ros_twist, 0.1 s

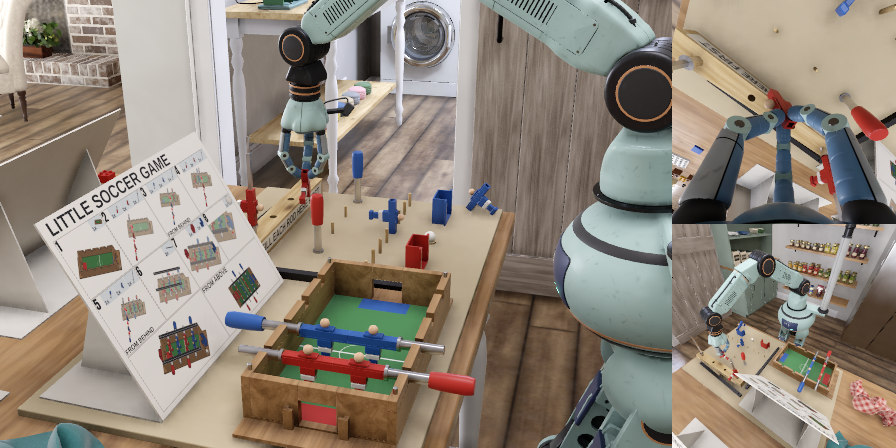R 594 -212 136, 4 -6 -100, -12 99 -6, 8, tips 0 -7 146, 13 7 147, -13 7 146. Base. Camera 125 1243 661, 25 -89 -39, -96 -26 -2

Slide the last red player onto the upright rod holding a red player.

twist: {linear: {x: 0.029, y: 0.060, z: 0.126}, angular: {x: 0.07, y: -0.29, z: -0.96}}
gripper: {position: 0.000}
thumb: {thumb_x: 0.000, thumb_y: 0.000, thumb_z: 0.000}
index: {index_x: 0.000, index_y: 0.000, index_z: 0.000}
middle: {middle_x: 0.000, middle_y: 0.000, middle_z: 0.000}
cmd_vel: {linear: {x: 0.000, y: 0.000}, angular: {z: 0.00}}
